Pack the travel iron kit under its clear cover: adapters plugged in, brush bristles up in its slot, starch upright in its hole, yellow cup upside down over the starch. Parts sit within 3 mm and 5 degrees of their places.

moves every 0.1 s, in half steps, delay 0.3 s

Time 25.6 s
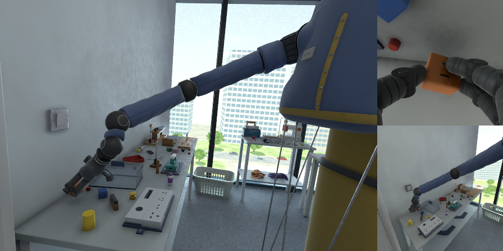C508 R395598426439577522477509403030t500472676i515516674m485533679e501489498

R570476481464514508500
R569474480464516505500
R569476480463516502500e537522564
R569476480463514502500e536518561
R567476481463514499500e538520562
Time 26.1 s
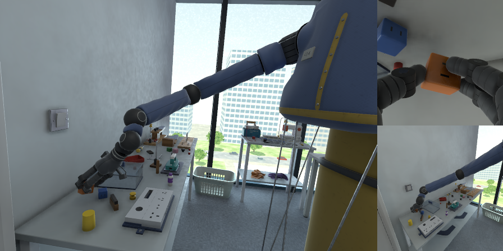C508 R410593422437578507466481408030t500472676i515516674m485533679e507493515

R567478481462514496500e540524556
R565474482462514494500e539522550
R563476480463514489500e540520546
R562476482464512488500e540520543
R559476482465512486500e538518542
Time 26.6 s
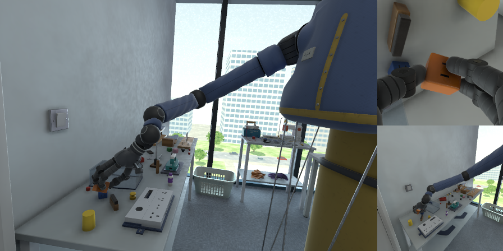C508 R428588417438578490453454425030t500472676i515516674m485533679e517499531

R558478484465512483500t500513496e536516538
R556480483466510482500e535514537
R555480484467510480500e533512536
R555482484466510479500e533512533
R555484484467510477500e532512530
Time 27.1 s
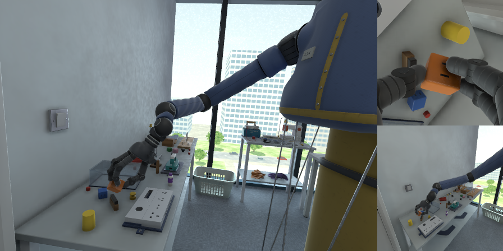C508 R444582412447580471438440449030t500472676i515516674m485533679e527504542

R554490486470510477500e534512528
R552494485470508477500e533512526
R551498483470508474500
R551502486471508472500
R548508487471508472500
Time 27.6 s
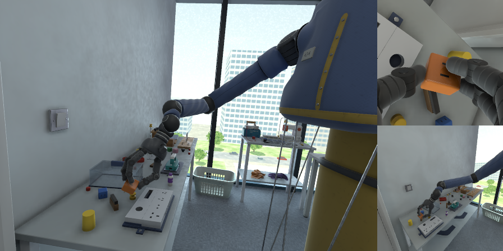C508 R458578408459578453422443473030t500472676i515516674m485533679e535508550

R548514487472506474500
R547518485474504472500
R545520487475504471500
R536518490478504476500t500512496i500501500m500480494
R526512492485504483500t500507499i500505502m500484496
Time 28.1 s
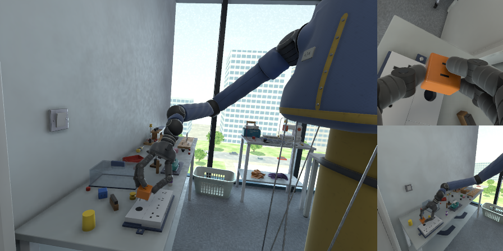C508 R472580405474572436409460492030t500472676i515516674m485533679e545513555

R516504495492502491500t500503499i500507502m500487496
hold
Rt500505499m500488497
R501498498t500508498i500501500
Rt500509498
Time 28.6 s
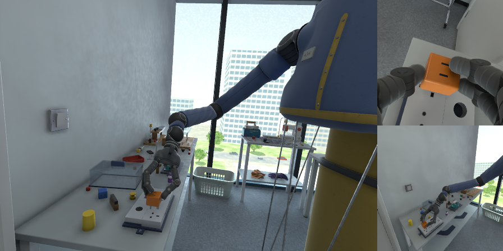C508 R479584403484566427403476499033t500471677i515520676m485532678e551517557

Rt500510497i500499500
R501498498m500488497
R501504498498498499500
R503512500497498498500
R502520501495498496500
R500524503495496496500e500500497
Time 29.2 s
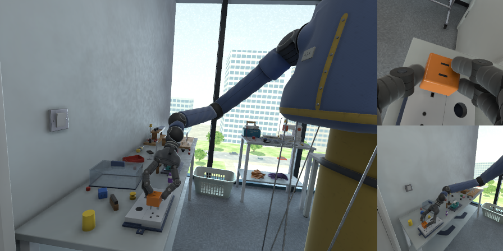C508 R479584403484566426403476499035t500470676i515522676m485532678e551517557

R502522501
R500520500498498499500
R504518498
R502512497
R503508500
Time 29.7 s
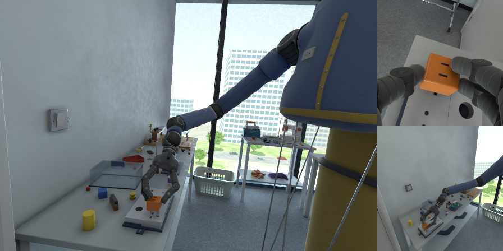C508 R478590403488564424402478497034t500470676i515522676m485532678e551518556

R503506500
Rt500509498i500498500m500486497
Rt500511497i500497499m500484496
R502500497t500508498i500499500m500486497
Ri500501500m500487497
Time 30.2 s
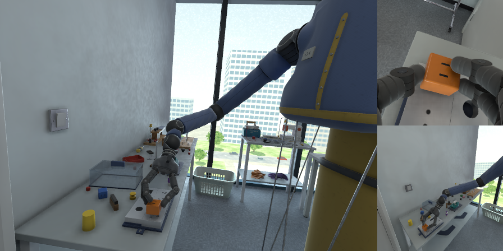C508 R478593404488563423402479497034t500471676i515522676m485532678e552519555

R504500498
R504508498500502503500t500510497i500499500m500485496
R504514498502502504500t500513496i500497499m500483495
R504520495t500515496i500495499m500481495
R502524494t500517495i500494498m500478494
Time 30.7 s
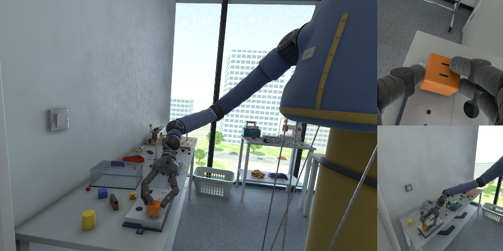C508 R478594403488563423402479497034t500471676i515521676m485532678e552520555

R502526494502500501500t500518494i500493498m500476493
R501524496t500519493i500494498m500479495
R501524496
hold
hold
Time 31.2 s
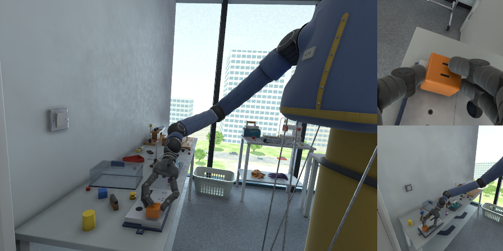C508 R479596403486563424403477498031t500472676i515519675m485533678e553521554

R500510497501500498500t500513496i500496499m500486497
R500506497t500503499i500499500m500496500
R498502496500500500500t500499500i500501500m500501500
R497498498t500498500i500503500m500502500
Rt500497500i500505501m500504500
R500494497t500495500i500510502m500505500
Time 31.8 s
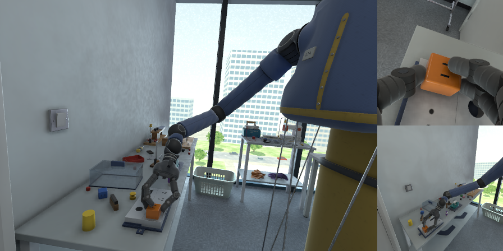C508 R479597403486563424403476498032t500472676i515518675m485533678e554522554

R501484498t500493500i500514502
R504470501502500501500t500493501i500513503m500501500
R505452506503500502500t500497501i500509502m500499500
R503440515508500506500e488466526
R501442531516498512500i500502500e484456533
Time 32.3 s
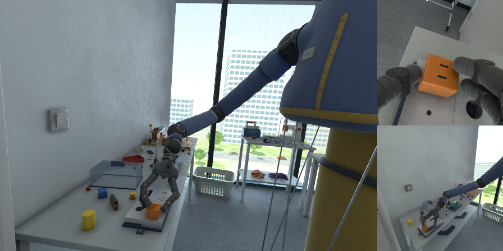C508 R478597403486563423403476498046t500465676i515527676m485538678e554522554

R500452546522496517500e486452537
R500462553525494519500
R499468554527494518500
R500478543522494514500
R501486528515496509500
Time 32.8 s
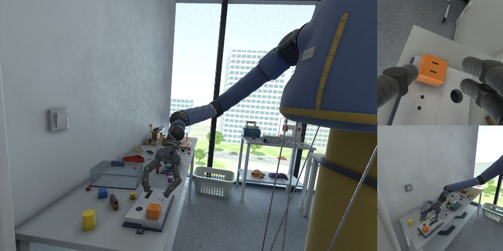C508 R478585408482568429405470496053t500462677i515536678m485537678e551513562

R501492511
R500494503503500502500
hold
hold
hold
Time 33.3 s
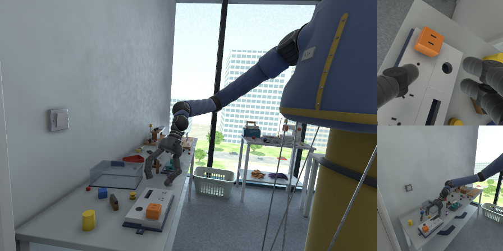C508 R477579420475577441410459485053t500462677i515536678m485537678e550506567

hold
R502500497
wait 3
R503492510505498504500t500501500m500499500
R502486524512496507500t500509498i500495499m500494499
R500478546520496513500t500504500i500497500m500497500
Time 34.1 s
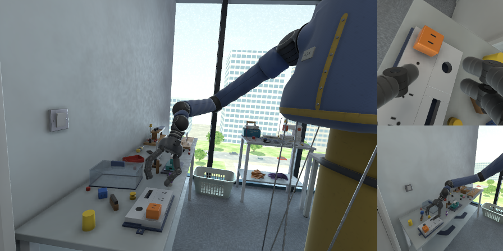C508 R477579420474577442410459485053t500462677i515536678m485537678e550506567

R501474558529494518500t500507498i500495499m500495499
R500472566534492518500t500515496i500488498m500488497
R496472570534490518500t500499501i500500501m500499501e487454520
R496474570535490517500t500494502m500502501
R497476573536490515500
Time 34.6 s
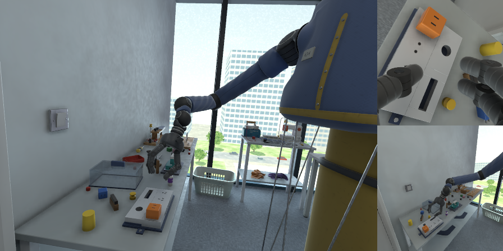C508 R477576429469582451415454476043t500467676i515533677m485533678e549501570

R497476576538490516500
R499478577537488514500m500501500
R496480580537488514500
R496482580539488512500
R495484582538488509500e490466510
